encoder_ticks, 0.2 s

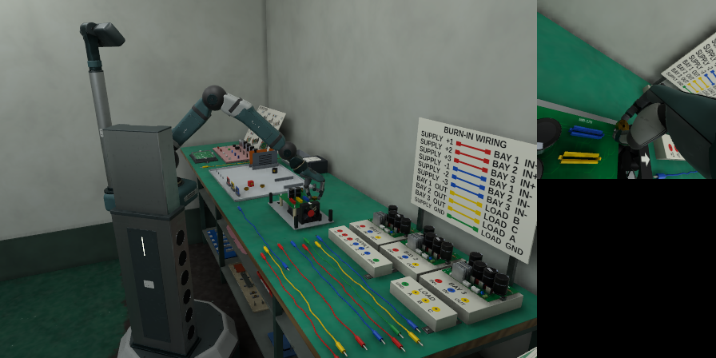R joints 76 36 98 9 0, 224 -604 892, 0 0 -100, 23 -97 0, 11, tips 15 28 124, 15 62 125, 6 45 63. Torso joints 581. Base. Camera -1328 -917 1527, 90 30 -33, 31 -95 -3
2915,2456,3159,2156,2051,11,15,28,124,15,62,125,6,45,63,581,0,0,2048

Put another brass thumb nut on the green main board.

2915,2461,3159,2151,2051,0,16,36,122,16,55,123,6,45,63,581,0,0,2048
